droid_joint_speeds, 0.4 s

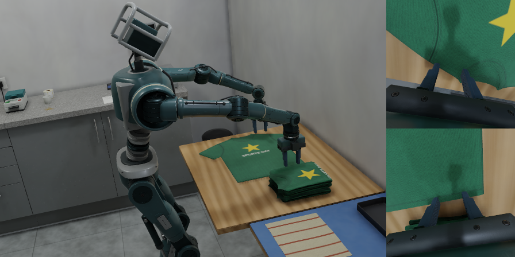R joints 85 14 -123 43 -67 64 -66, 608 -196 37, 0 -1 -100, 100 2 0, 47. L joints 82 15 -115 41 106 -67 -65, 610 194 36, -1 0 -100, -100 -1 1, 46. Torso joints 453. Base. Camera -84 -1768 970, 16 91 -39, 97 -22 -11

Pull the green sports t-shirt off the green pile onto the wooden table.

[-0.04, -0.04, 0.02, -0.10, 0.02, 0.02, -0.04, 0.61, -0.02, -0.01, 0.01, -0.03, 0.00, 0.00, -0.03, 0.58, 0.000, 0.000, 0.000, 0.000]
